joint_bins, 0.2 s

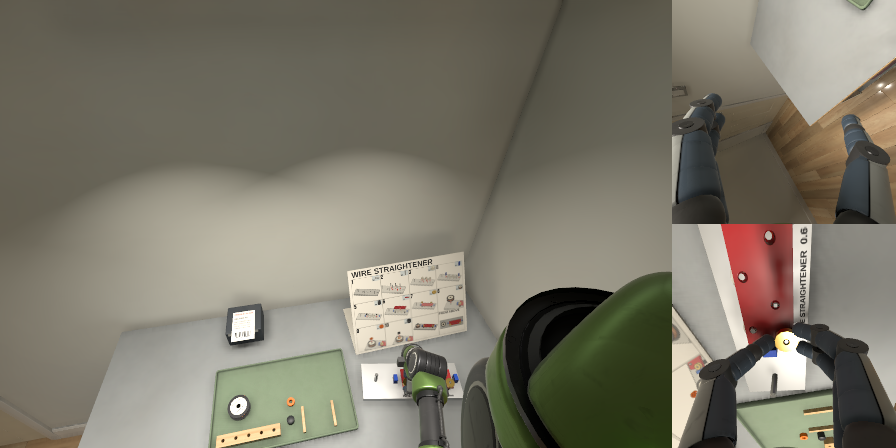R joints 41 -9 89 13 -41 160, 371 -457 863, 0 0 -100, -88 47 0, 21, tips 0 -19 145, 12 18 146, -12 20 147. L joints 10 -25 138 0 -105 0, 401 277 1104, 73 13 -67, -66 -12 -74, 126, tips 0 75 145, 12 -74 147, -12 -74 147. Torso joints 821. Base. Camera 105 -44 1838, 67 -39 -63, -51 -86 0

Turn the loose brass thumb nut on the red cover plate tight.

139 134 122 175 96 39 50 128 127 128 128 128 128 128 129 128 128 128 128 128 128 128 255 128 128 128 128 128 128 128 128 128 128 128 128 128
